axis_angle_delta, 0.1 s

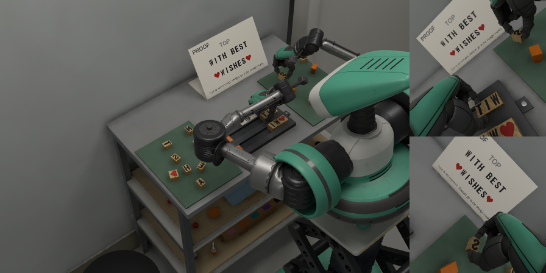R 576 -221 902, -1 0 -100, 97 23 -1, 12, tips 15 27 124, 16 65 125, 7 44 64, -10 41 57, -21 40 52. L 480 -46 881, 0 0 -100, -100 0 0, 16, tips 15 -23 124, 15 -64 126, 6 -45 62, -10 -43 56, -22 -42 51. Base. Camera -522 901 2315, 55 -38 -75, -61 -79 -5

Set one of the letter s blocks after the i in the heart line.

right position: -0.7 -0.5 1.3; rotation: 0.00 0.00 1.00 8.3; gripper: 0.0; thumb: 0.1 1.5 -0.4; index: 0.2 -1.4 -0.5; middle: 0.0 0.1 -0.2; ring: 0.0 0.1 -0.1; little: 0.0 0.0 0.0
left position: 0.0 0.0 0.3; rotation: -0.17 0.45 -0.87 0.2; gripper: 2.2; thumb: 0.0 0.5 0.0; index: 0.0 -0.8 0.0; middle: 0.0 0.0 0.1; ring: 0.0 0.0 0.1; little: 0.1 0.1 0.1
base: 0.0 0.0 0.0
